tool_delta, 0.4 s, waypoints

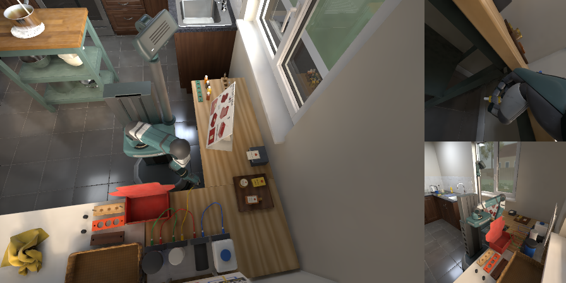R -40 1361 332, 6 96 -27, 95 -14 -28, 0, tips 18 40 106, 20 51 107, 7 44 72. Base. Camera 2037, 6 89 44, 100 -6 0

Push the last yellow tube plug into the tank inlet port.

R499502496491487487512t499486500i498517501m500500501 B500500500
